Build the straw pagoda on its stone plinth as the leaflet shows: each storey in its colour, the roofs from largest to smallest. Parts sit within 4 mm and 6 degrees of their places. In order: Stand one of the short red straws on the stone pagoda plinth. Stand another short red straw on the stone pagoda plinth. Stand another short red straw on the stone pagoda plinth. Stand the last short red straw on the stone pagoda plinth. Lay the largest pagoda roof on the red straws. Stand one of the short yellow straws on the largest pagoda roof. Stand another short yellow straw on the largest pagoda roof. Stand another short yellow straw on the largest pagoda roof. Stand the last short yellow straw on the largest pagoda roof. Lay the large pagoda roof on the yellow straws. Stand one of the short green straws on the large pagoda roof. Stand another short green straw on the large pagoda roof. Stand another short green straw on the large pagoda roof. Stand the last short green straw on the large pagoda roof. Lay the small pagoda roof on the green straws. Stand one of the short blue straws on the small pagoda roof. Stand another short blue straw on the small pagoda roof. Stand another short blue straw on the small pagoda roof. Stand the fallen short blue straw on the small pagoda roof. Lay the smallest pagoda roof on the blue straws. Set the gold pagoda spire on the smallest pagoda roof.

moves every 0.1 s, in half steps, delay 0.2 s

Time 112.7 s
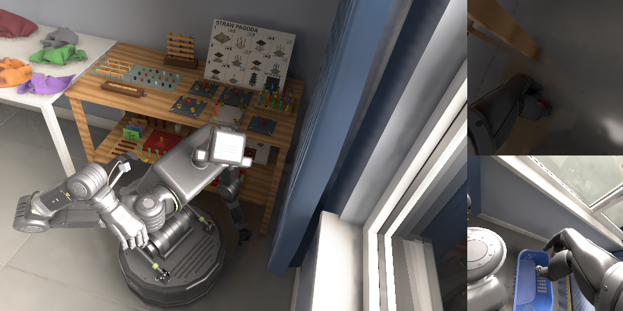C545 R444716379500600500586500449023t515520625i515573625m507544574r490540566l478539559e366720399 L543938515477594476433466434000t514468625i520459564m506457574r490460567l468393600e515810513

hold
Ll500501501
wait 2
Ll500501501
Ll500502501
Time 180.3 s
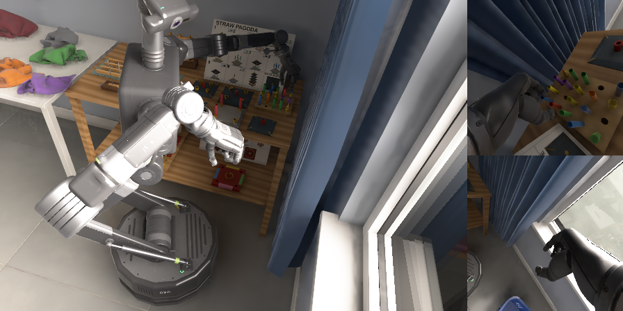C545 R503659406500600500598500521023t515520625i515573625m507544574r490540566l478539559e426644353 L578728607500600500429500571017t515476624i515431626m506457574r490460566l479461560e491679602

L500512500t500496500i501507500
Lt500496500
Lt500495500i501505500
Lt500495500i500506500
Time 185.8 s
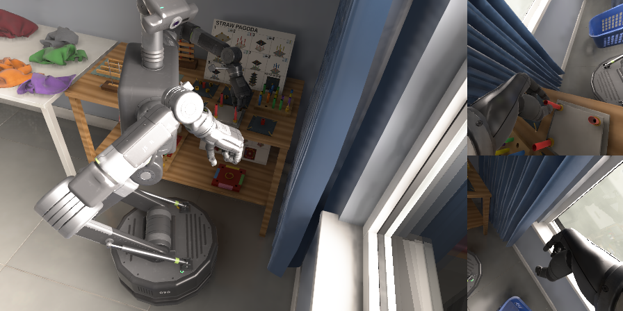C545 R502658406500600500598500521023t515520625i515573625m507544574r490540566l478539559e427644353 L517726553500600500450500587002t515467624i516444626m506455565r490458558l478459552e445670620

hold
hold
L502504499t500496499i501504499
L502510499t500499500i500501500
Lt500501500i500499500e503494501
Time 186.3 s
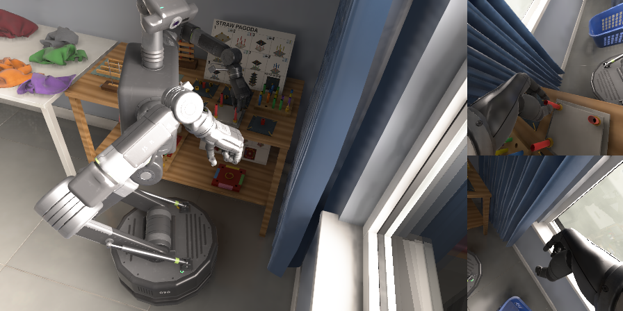C545 R502658405500600500598500521023t515520625i515573625m507544574r490540566l478539559e427644353 L517728553500600500450500587002t515467624i516444626m506455565r490458558l478459552e445670620

Lt500502500i500499500
L501482502t500502500i499498500
L501464504t500503500i499497500
L503452518t500507499i499490499m500501503r500500502l500501502
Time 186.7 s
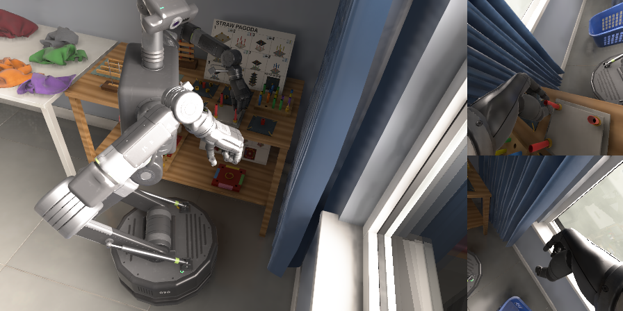C545 R502659406500600500598500521023t515520625i515573625m507544574r490540566l478539559e427644353 L517729553500600500450500586004t515468625i516443626m506455565r490458558l478459552e446670620

L502452540t500512499i499485499m500502504l500501504
L503458571t500511500i499486500m500502505r500501506l500501503
L504470597t500506500i500491500m500502504
L506484611i500497500m500500502r500501505l501500502
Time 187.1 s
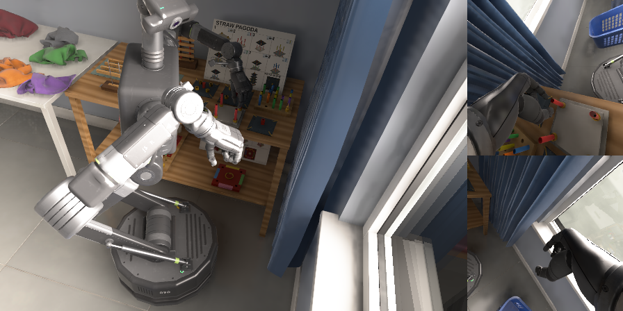C545 R502659405500600500598500521023t515520625i515573625m507544574r490540566l478539559e427644353 L517720557500600500450500586015t515475624i515434625m506457567r490459559l478460554e443665621

L507496619m500498504r500500502
L506510617r500500502
L505522616m500499503l500500502
L504536607
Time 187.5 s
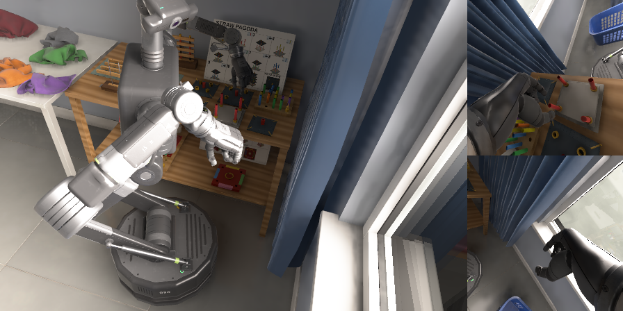C545 R502658406500600500598500521023t515520625i515573625m507544574r490540566l478539559e427644353 L518716579500600500450501586024t515481624i515426625m506457571r490460565l478460557e435658621

L504548597
L504558573
L504560545
L501550521
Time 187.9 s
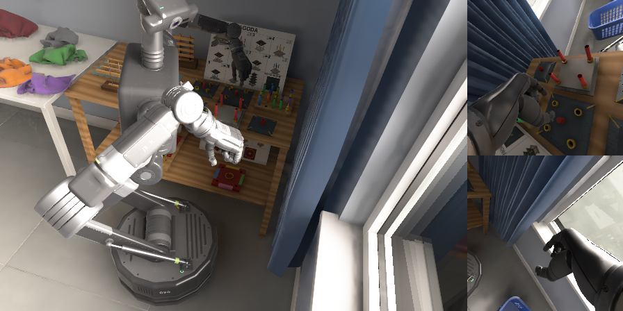C545 R502658406500600500598500521023t515520625i515573625m507544574r490540566l478539559e427644353 L518723602500600499450501586025t515481624i515425625m506457574r490460566l478461559e435658621

L502534506
L503516501
L502504499
hold
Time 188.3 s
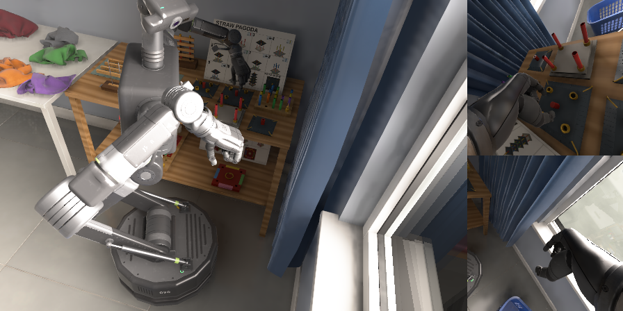C545 R502658406500600500598500521023t515520625i515573625m507544574r490540566l478539559e427644353 L518734608500600499450500587025t515481624i515425625m506457574r490460566l478460559e438662621

hold
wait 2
L501498497
hold
hold
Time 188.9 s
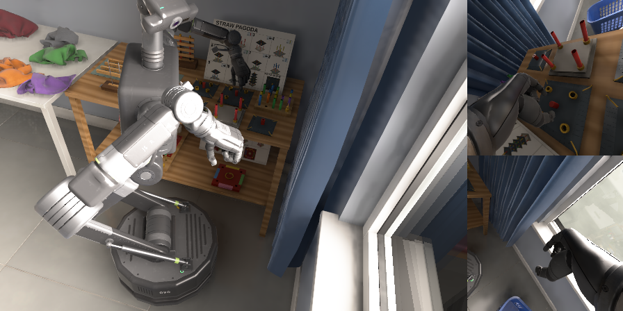C545 R502658406500600499598500521023t515520625i515573625m507544574r490540566l478539559e427644353 L518734608500600500450500587025t515481624i515425625m506457574r490460566l478460559e438662621

hold
L504520499t500495500i500505500
L504540499
L502540499i500505500
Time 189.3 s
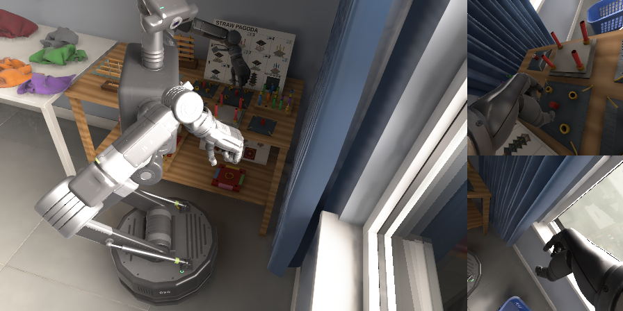C545 R502658406500600500598500521023t515520625i515573625m507544574r490540566l478539559e427644353 L518734608500600500450500586025t515481624i515426625m506457574r490460566l478460559e438662621

L503524501t500497500i500505500
L502512499t500497500i500505500
Lt500497500i500506500
L502500499t500497500i500506500
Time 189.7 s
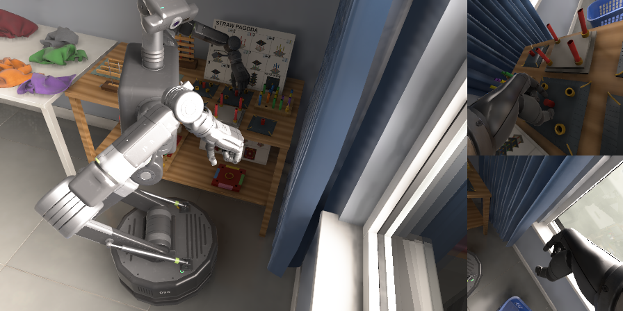C545 R502658406500600500598500521023t515520625i515573625m507544574r490540566l478539559e427644353 L519742608500600500450500586017t515476624i515432626m506457574r490460566l478460559e440665621

Lt500496500i500506500
Li501506500
Lt500496500i501506500
Lt500496500i501506500
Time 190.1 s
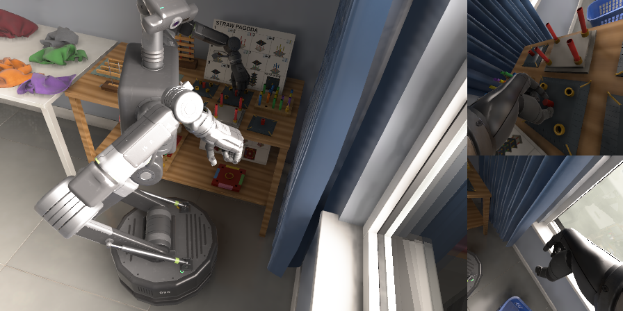C545 R502658406500600500598500521023t515520625i515573625m507544574r490540566l478539559e427644353 L519742608500600500450500586009t515472624i515439626m506457574r490460566l478460559e440665621

Lt500496500i500502499
L502496499t500497499i500506498m500500499
L502484499t501492497i502510496m500500497r500500497l501500498
L501464497t501488496i502514495
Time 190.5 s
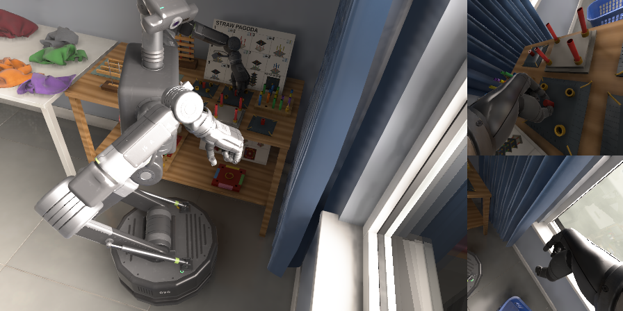C545 R502658406500600500598500521023t515520625i515573625m507544574r490540566l478539559e427644353 L519742608500600500450500586006t515470625i516442626m506456574r490460566l478460559e440665621

L500438494t501487496m500500497r500500497l501499497
L500418487m500500497r500500497
L496408472m500500497l501499498
L491408459m500500497r500500497l500500498
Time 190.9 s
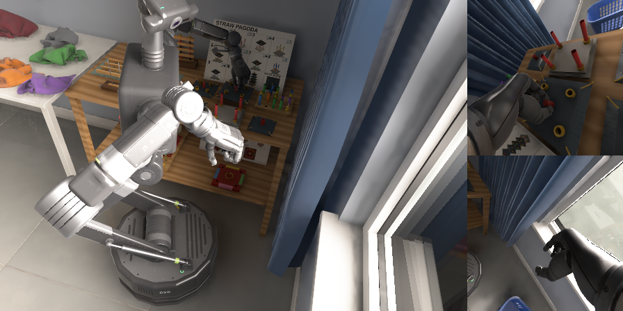C545 R502658406500600499598500521023t515520625i515573625m507544574r490540566l478539559e427644353 L518733607500600500450500586004t515470624i516444625m506456571r490460563l479460556e438662621

L486414439
L482428423500498500500m500500497r500499497l500500498
L479446410
L478466403m500500497r500499497l500499498
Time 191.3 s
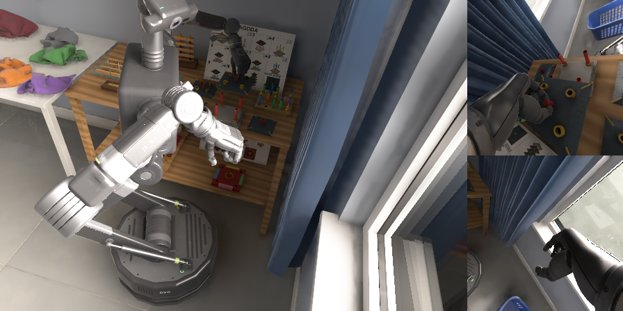C545 R502658406500600499598500521023t515520625i515573625m507544574r490540566l478539559e427644353 L516715597500600500450500586004t515469624i516444625m506456568r490460560l478460554e432655620

L477490400e489496498
L479508405m500499497r500499498l500499498
L484524425498498501500
L488534447
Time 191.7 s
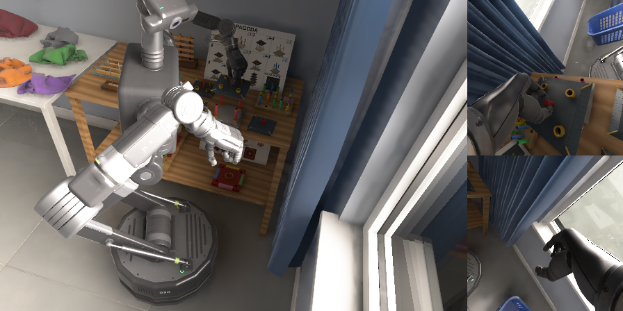C545 R502659405500600500598500521023t515520625i515573625m507544574r490540566l478539559e427644353 L511709577500600501449500586005t515469624i516444625m507456565r490459557l478459552e428651619

L493534471498500501500
L498526490
L501514497
hold
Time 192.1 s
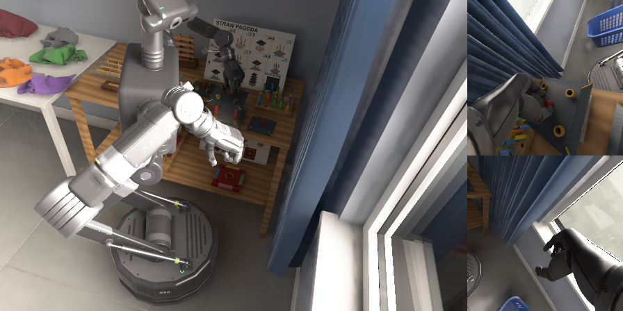C545 R502659406500600500598500521023t515520625i515573625m507544574r490540566l478539559e427644353 L508716568500600500449500586005t515469624i516444625m507455563r490458556l478458551e430652620

hold
hold
L504504499500496500500
L507508497500494500500
L506512498
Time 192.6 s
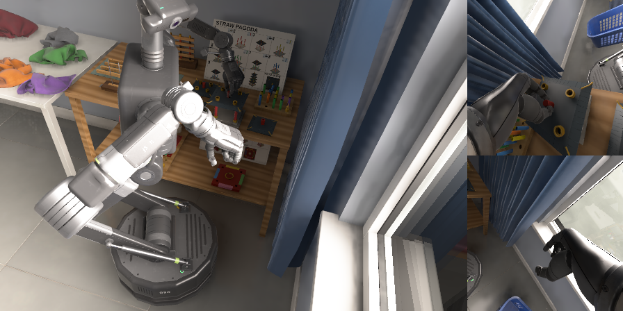C545 R502658406500600500598500521023t515520625i515573625m507544574r490540566l478539559e427644353 L508717567500600500449500586005t515469624i516444625m507455563r490458556l478458551e430653620

L504512499
L502512499
L502510499
hold
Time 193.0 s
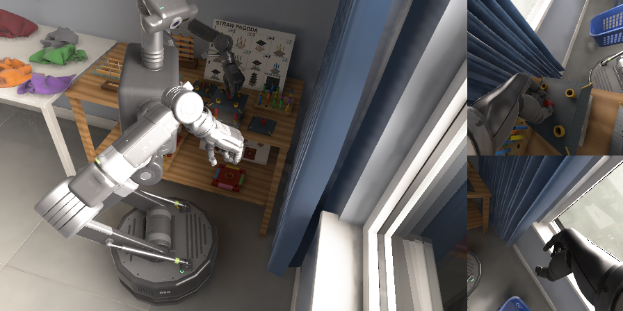C545 R502658406500600500598500521023t515520625i515573625m507544574r490540566l478539559e427644353 L509720567500600500446500584005t515469624i516444625m507455563r490458556l478458551e431653620

L503502501
hold
hold
L500502500t502490498i502509497r500499500
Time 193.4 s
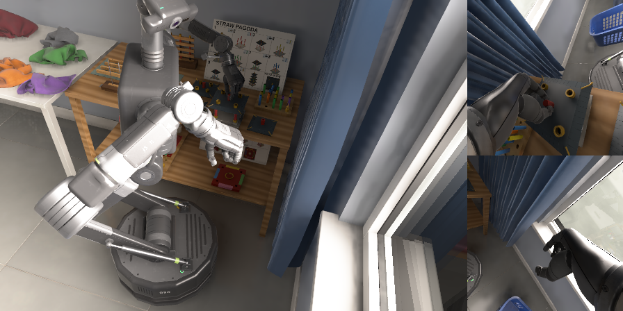C545 R502658406500600500598500521023t515520625i515573625m507544574r490540566l478539559e427644353 L509721567500600500446500584005t515469624i516444625m507455563r490458556l478458551e431654620

L500504500t500497499i500503499
L502504499t500501500i500499500r500501500
Lt500501500r500501500
Lt500502500i500498500
L502496499t500502500i500498500
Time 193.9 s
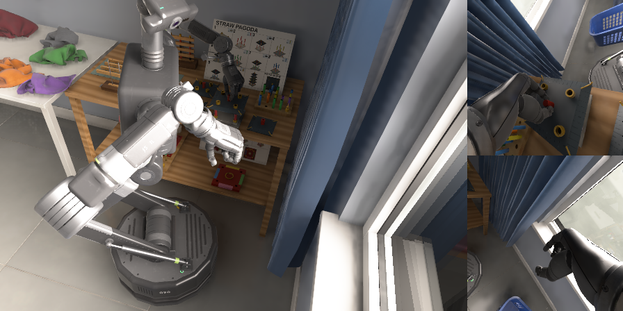C545 R502658406500600500598500521023t515520625i515573625m507544574r490540566l478539559e427644353 L509722567500600500446500584007t515471624i516443626m507455563r490458556l478458551e431654620

L502482499t500506500i499492500m500500502r500500501l500501501
L503466501t500510500i499486500r500502503l501503503
L512454508500502500500t500508500m500501507r500501506l500501504
L527450520500506500500t500503500m500501504r500501504l500501503
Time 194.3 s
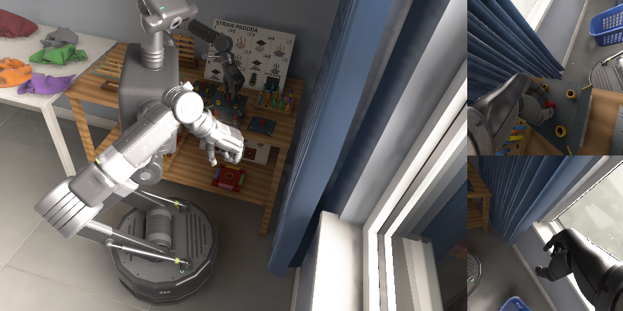C545 R502658406500600500598500521023t515520625i515573625m507544574r490540566l478539559e427644353 L509719567500600500446500584014t515475624i516438626m507455564r490459557l478459551e431654620

L553456538501510502500t500499500i500497500m500501508r500500503l500500505
L573466552501514502500r500500502
L585480562500516500500r500500502l501500504
L591494566500518500500r500500502
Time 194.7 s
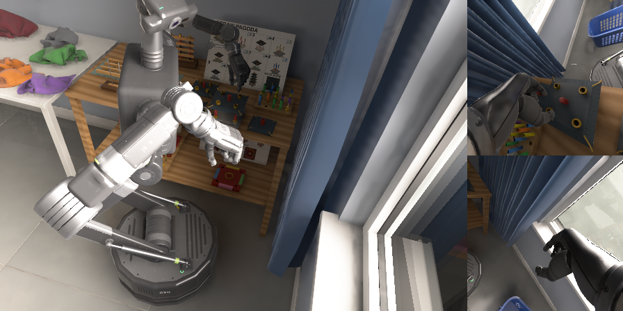C545 R502658405500600500598500521023t515520625i515573625m507544574r490540566l478539559e427644353 L516710573500600500451500587023t515480624i515427626m507457571r490460562l478461557e434656621

L591508566500518500500r500500502
L589518565500518500500r500500502
L580534560502518499500e591540476
L573548552502516499500
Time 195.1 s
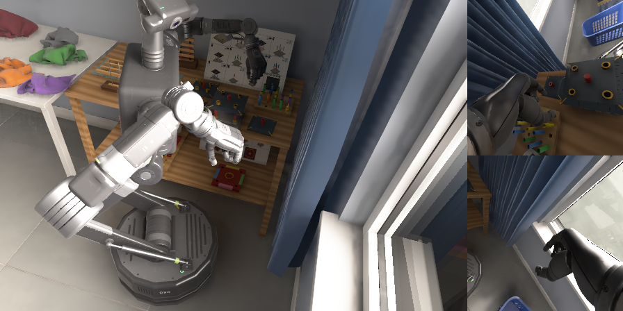C545 R503658406500600500598500521023t515520625i515573625m507544574r490540566l478539559e427644353 L534709586500600499462501593023t515479624i515427626m507457574r490460565l479461559e451670620

L553558540502512499500
L533560524502510499500
L515546511
L506532504
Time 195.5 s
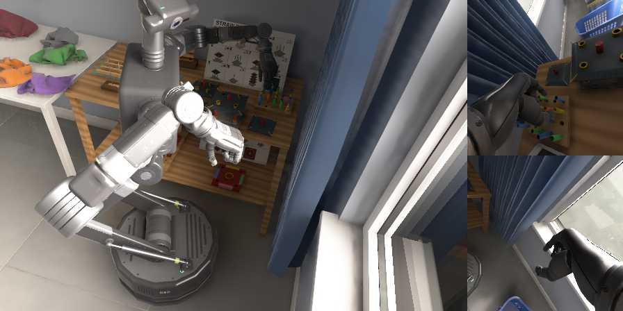C545 R503659406500600500598500521023t515520625i515573625m507544574r490540566l478539559e426644353 L547719596500600499472501596023t515479624i515427626m507457574r490460565l479461559e468678615

L501516502502500499500
hold
hold
hold
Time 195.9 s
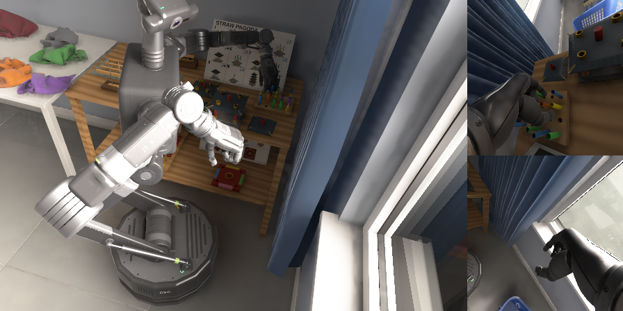C545 R502658406500600500598500521023t515520625i515573625m507544574r490540566l478539559e426644353 L548725597500600499474501597023t515479624i515427626m507457574r490460565l479461559e470680613

L502520499t500496500i500506500
L502538499
L502540499501500502500t500496500i500506500
L503526501t500496500i500506500
L503512501i500506500
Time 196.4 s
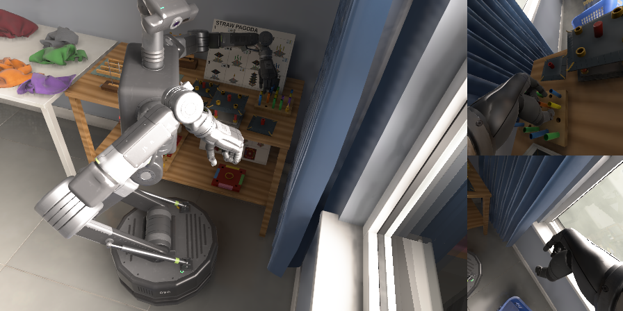C545 R502659406500600500598500521023t515520625i515573625m507544574r490540566l478539559e427644353 L548729597500600500474500597018t515477624i515431626m507457574r490460565l479461559e470682612

L502504499t500497500i500506500
Lt500496500i501506500
Lt500496500i501506500
Lt500496500i501506500
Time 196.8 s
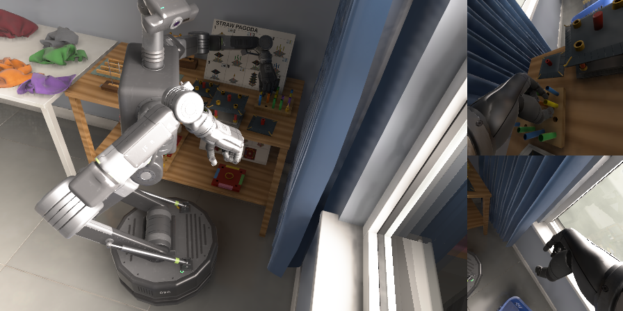C545 R503658406500600500598500521023t515520625i515573625m507544574r490540566l478539559e427644353 L549733597499600500474500597011t515473624i515438626m507457574r490460565l479461559e471683612

Lt500496500i501506500
Lt500496500i501506499
L500496500t500498499i500504498
L500480500t501494498i501507497m500500498r500500498l500500498
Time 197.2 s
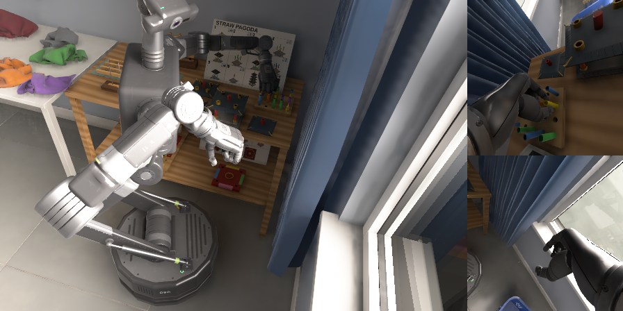C545 R503658406500600500598500521023t515520625i515573625m507544574r490540566l478539559e427644353 L549733597499600500474500597004t515469624i516444626m507456574r490460565l479461559e471683612

L499460498500502500500t501492497i501507497m500500497r500500497
L491438493500506500500t501492498m500500497l500500497
L477424483500510500500m500500497r500500497
L456416469500516500500i501507498m500500497r500500497l501499498e469464520
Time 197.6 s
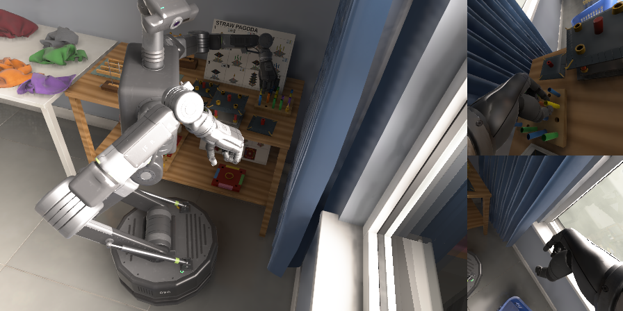C545 R503658406500600500598500521023t515520625i515573625m507544574r490540566l478539559e427644353 L548729597500600500474500597002t515468624i517446625m507456572r490460564l479460558e471682612

L439422457500520500500m500500497l501499498
L425430447500524500500m500500497r500499497l500499498
L418440441499526503500
L415450440499526503500m500500497l500500498
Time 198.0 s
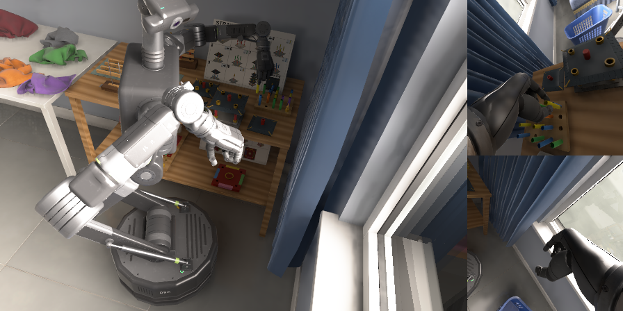C545 R503659406500600500598500521023t515520625i515573625m507544574r490540566l478539559e427644353 L540713591500600501485499599002t515468624i516445626m507456568r491460560l479460555e465675616

L415458438499526503500m500499498r499499499l500499498
L409464436498528501500
L409472436498526501500
L412480437499522503500
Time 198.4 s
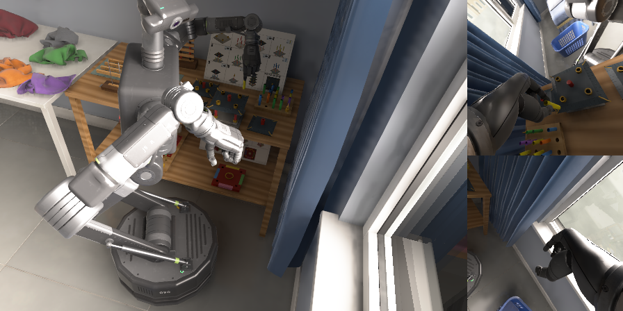C545 R502658406500600500598500521023t515520625i515573625m507544574r490540566l478539559e427644353 L522702579500600501503499600002t515468624i516445626m507456565r490459558l479459553e455670619

L417490439499520503500
L432506451499516503500
L450518463496512501500
L473524478
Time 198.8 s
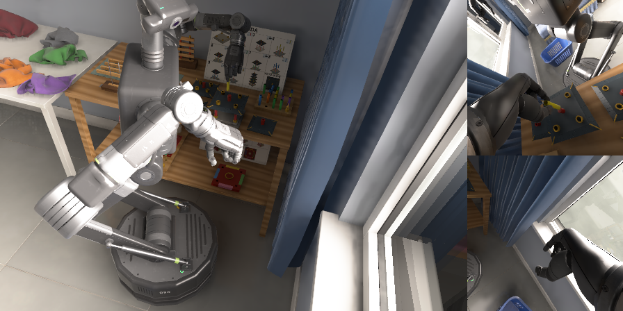C545 R502658406500600500598500521023t515520625i515573625m507544574r490540566l478539559e427644353 L504698566500600501520499598003t515468624i516445626m507455565r490458558l478458552e446665621

L488524490498504501500
L499516498
hold
hold
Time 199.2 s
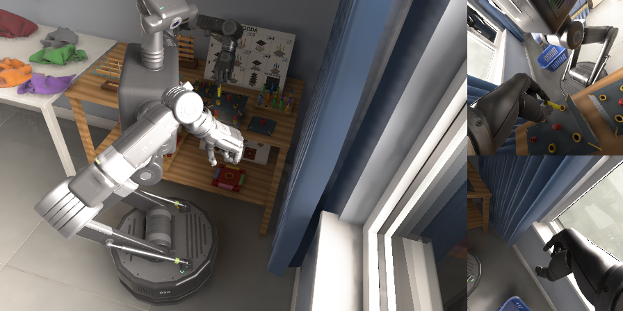C545 R502658405500600500598500521023t515520625i515573625m507544574r490540566l478539559e427644353 L496702560500600500526500597003t515468624i516445626m507455565r490458558l478458552e441662621

hold
L501512497
L500524496
L500526496
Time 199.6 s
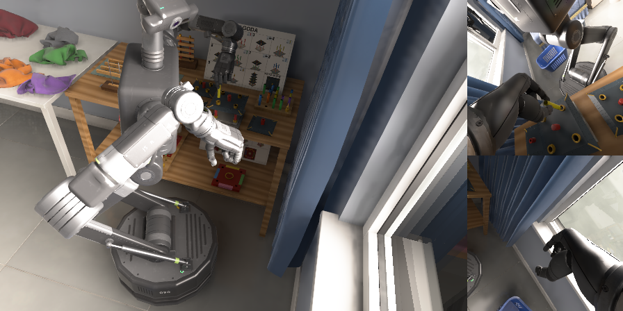C545 R502658406500600500598500521023t515520625i515573625m507544574r490540566l478539559e427644353 L496703560500600500526500597003t515468624i516445626m507455565r490458558l478458552e441662621

L502520499
L502516499
L502512499
L502506499
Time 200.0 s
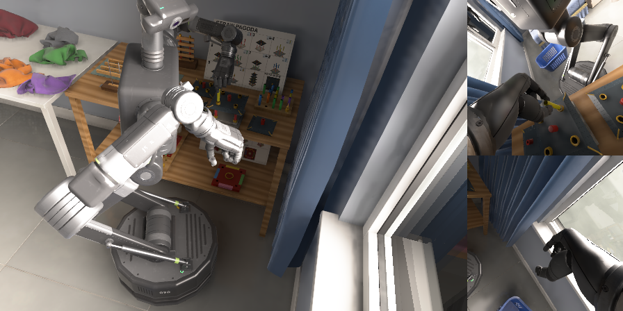C545 R502658406500600500598500521023t515520625i515573625m507544574r490540566l478539559e427644353 L496708559500600500526500597003t515468624i516445626m507455565r490458558l478458552e441663621

hold
hold
L503506501t501495499i501506498
L503510501t500498500i500502500
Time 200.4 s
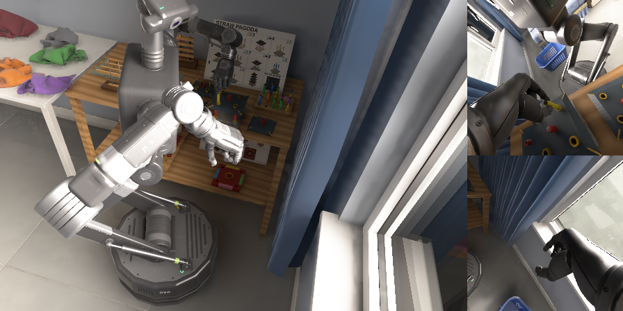C545 R502658406500600500598500521023t515520625i515573625m507544574r490540566l478539559e427644353 L496709559500600500526500597003t515468624i516445626m507455565r490458558l478458552e441663621

L503510501t500501500i500499500
L502500499t500501500i500499500
L502482499t500502500i500498500
L504464500t500502500i499497500
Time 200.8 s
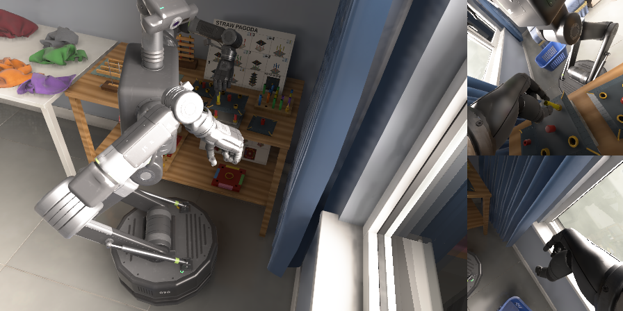C545 R502658406500600500598500521023t515520625i515573625m507544574r490540566l478539559e427644353 L496711560500600500526500597004t515469624i516444626m507455565r490458558l478458552e441663621

L515450507500496500500t500505500i499493500m500500501r500500501l500501501
L531448514501492502500t500511500i499486499m500500502r500501504l500502503
L557458526501488502500t500511500i499486499m500503505l500501502
L580476536500486500500t500506500m500502505r500500504l501502503e554522495
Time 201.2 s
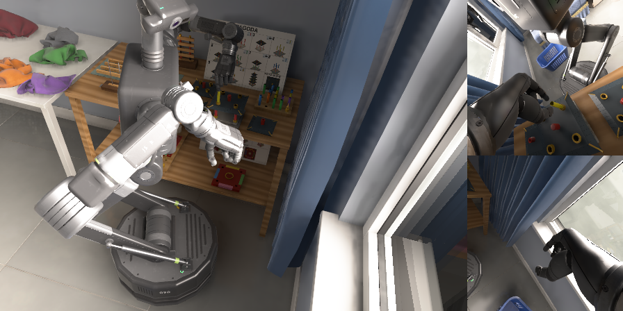C545 R502658405500600500598500521023t515520625i515573625m507544574r490540566l478539559e427644353 L498703560500600500524500597011t515473624i516439626m507455565r490459558l478459553e442663621

L596494545500482500500t500501500m499500506r500499503l501502503e558528491
L604506548502480499500t500498500m499499505r500500502e562530487
L604518548500478500500m500500502r500500502l500500502e563530485
L604526548502478499500t500499500m500500502r500500502e560526484
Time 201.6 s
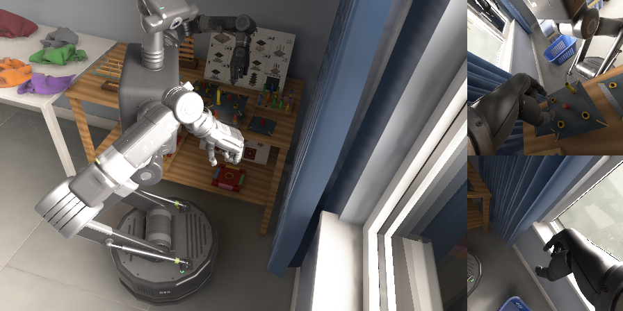C545 R503658406500600500598500521023t515520625i515573625m507544574r490540566l478539559e427644353 L515699568499600500513500599024t515481624i515427625m506457572r490459563l479462557e452668620

L604532548502476499500r500500502l500500501
L601534547501476497500r500501501l500500501
L601542547501476497500
L599546546501478497500
